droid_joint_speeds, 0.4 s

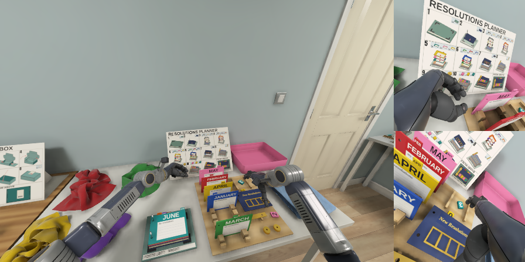R joints 69 50 -57 92 46 -79 0, 522 -397 75, 0 0 -100, 100 0 0, 96, tips 15 -36 106, 21 130 107, 4 130 108, -12 131 105, -30 123 86. L joints 13 63 -66 54 79 -30 40, 685 -76 109, 0 -83 -56, -100 1 0, 11, tips 15 -34 125, 24 -60 126, 7 -60 126, -10 -40 66, -21 -39 60. Torso joints 479. Base. Head -12 24. Camera 124 -20 615, 89 -19 -41, -21 -98 0

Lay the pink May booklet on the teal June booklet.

[0.00, 0.00, 0.00, 0.00, 0.00, 0.00, 0.00, 0.00, 0.000, 0.000, 0.000, 0.000, 0.000, 0.000, 0.000, 0.000, 0.000, 0.000, 0.000, 0.000, 0.000, 0.000, 0.000, -0.36, -0.03, 0.02, -0.33, -0.03, 0.22, 0.01, 0.88, 0.000, 0.000, 0.000, 0.000, 0.000, 0.000, 0.000, 0.000, 0.000, 0.000, 0.000, 0.000, 0.000, 0.000, 0.000, 0.002, 0.000, 0.000, 0.000, 0.00, 0.00]
